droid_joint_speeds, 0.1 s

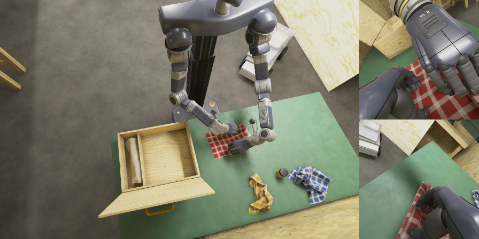R joints 10 22 -39 79 49 -79 -66, 409 27 876, -2 3 -100, -6 100 3, 46, tips 14 17 125, 21 77 126, 4 78 126, -12 77 122, -28 80 109. L joints 11 40 -38 52 62 -78 -72, 516 38 873, -10 -4 -99, -7 100 -3, 45, tips 14 -17 124, 21 -77 125, 4 -77 125, -13 -78 122, -28 -79 109. Torso joints 695. Base. Camera 740 -374 2060, -38 10 -92, 25 97 0

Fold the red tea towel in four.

[0.00, 0.01, 0.00, 0.00, 0.00, -0.01, 0.01, 0.52, 0.000, 0.000, 0.000, 0.000, 0.000, 0.000, 0.000, 0.000, 0.000, 0.000, 0.000, 0.000, 0.000, 0.000, 0.000, 0.01, 0.01, -0.04, 0.00, 0.03, 0.01, 0.01, 0.53, 0.000, 0.000, 0.000, 0.000, 0.000, 0.000, 0.000, 0.000, 0.000, 0.000, 0.000, 0.000, 0.000, 0.000, 0.000, -0.004, 0.000, 0.000, 0.00]
